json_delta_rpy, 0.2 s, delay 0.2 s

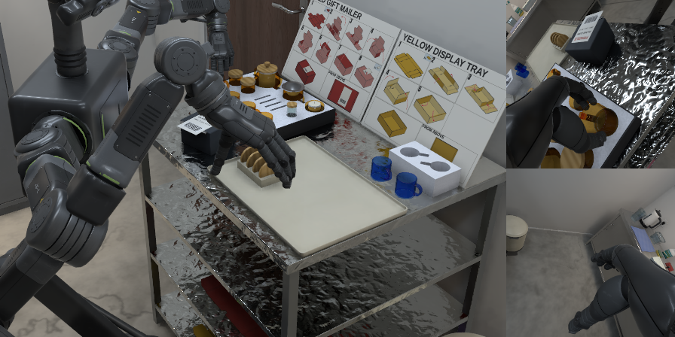R 428 -355 416, 0 -1 -100, 100 0 0, 96, tips 15 -12 123, 21 106 124, 4 106 125, -13 107 122, -28 104 102. L 184 694 86, 1 -1 -100, -28 96 -1, 45, tips 16 -16 124, 24 -75 125, 6 -76 125, -10 -43 56, -22 -42 51. Base. Camera 550 -1325 1036, -10 84 -53, 99 12 0

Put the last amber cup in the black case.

{"left": {"position": {"x": 0.1, "y": -0.1, "z": -10.2}, "grip": 0.31}}
